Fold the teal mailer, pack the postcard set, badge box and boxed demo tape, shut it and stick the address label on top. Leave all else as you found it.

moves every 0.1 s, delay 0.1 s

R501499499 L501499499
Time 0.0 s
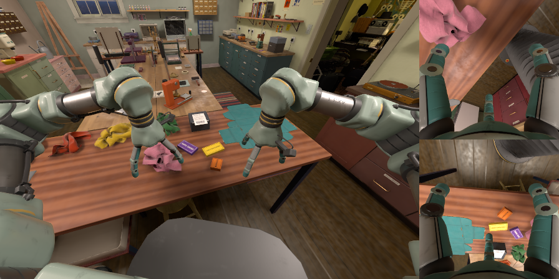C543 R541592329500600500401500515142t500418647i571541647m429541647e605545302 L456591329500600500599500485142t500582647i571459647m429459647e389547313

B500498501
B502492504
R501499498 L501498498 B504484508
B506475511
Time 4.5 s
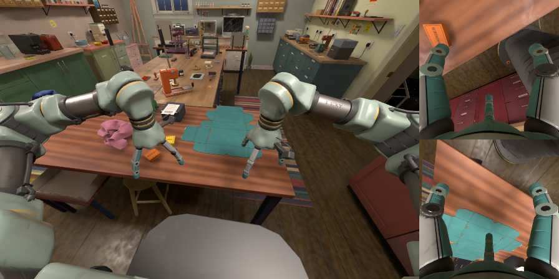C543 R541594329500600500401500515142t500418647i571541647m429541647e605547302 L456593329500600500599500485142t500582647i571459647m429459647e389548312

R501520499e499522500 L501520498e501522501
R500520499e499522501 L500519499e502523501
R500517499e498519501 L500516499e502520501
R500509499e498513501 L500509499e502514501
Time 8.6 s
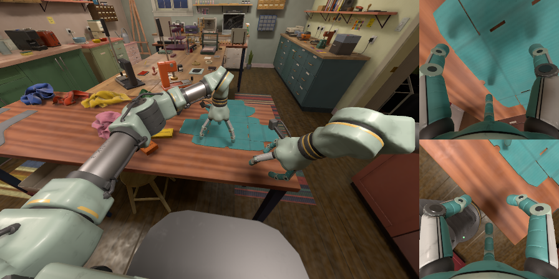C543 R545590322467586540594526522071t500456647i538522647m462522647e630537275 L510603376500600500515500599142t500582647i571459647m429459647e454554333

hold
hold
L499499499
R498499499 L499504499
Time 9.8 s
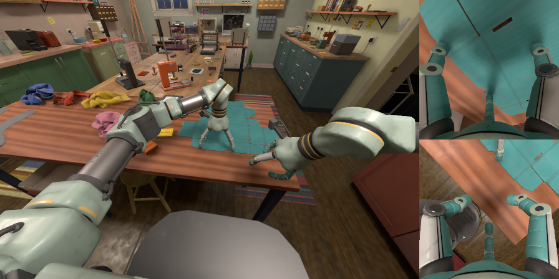C543 R544590322467586540594526522071t500456647i538522647m462522647e629537276 L509611368500600500515500599142t500583646i572460646m428460646e449560334

L492505453i499498500
L492505453m502499500
L492505453t500497501i498498500m502498500
L492504452
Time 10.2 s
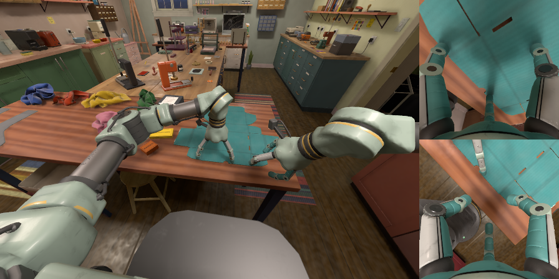C543 R545590322467586540594526522071t500456647i538522647m462522647e630537276 L507611352500600500515500599142t500583646i572460646m428460646e440563333

L492504453i498497501m502498501
L492503456
L493503460m502499501
R491501498 L494497474
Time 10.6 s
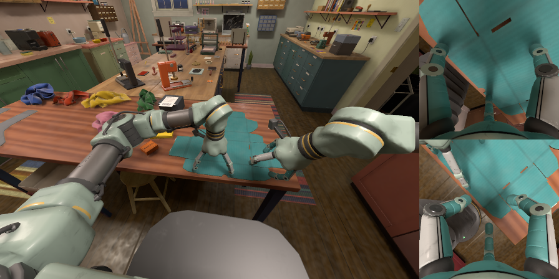C543 R545590322467586540594526522071t500456647i538522647m462522647e630537276 L505611336500600501515499599142t500582647i572459647m429458646e436566332

R473505496 L496487499499501500500i498499500m502500501
R457509493 L496482528500502500500i498499500
R448510493 L496484553500503500500t500501500i500501500m500501500
R449513492 L495495563500503500500m499501500
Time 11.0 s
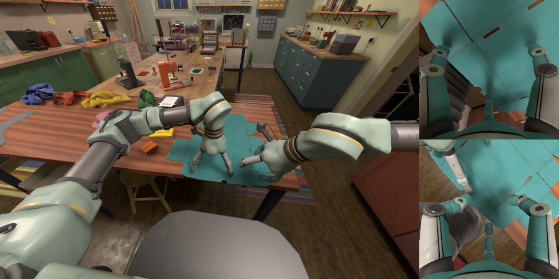C543 R534592321467586540594526522071t500456647i538522647m462522647e624536283 L503607339500600500516500599142t500580647i569458647m430458647e435563333

R455517492 L496504562500503500500
R466522492 L497512548i501501500
R480526494501500500500 L499516526501502500500
R491524495 L500516509
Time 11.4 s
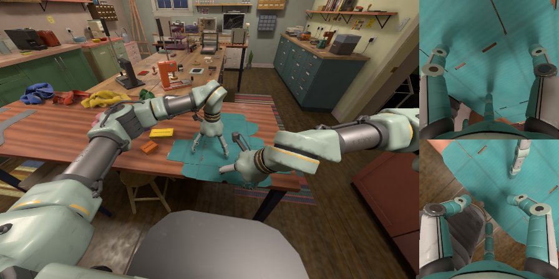C543 R519601318467586540594526522071t500456647i538522647m462522647e607540300 L502610360500600499520501598142t500582647i571459647m429459647e438559333

R498515496 L500509500
hold
Li499501500m500501500
Lm501501500
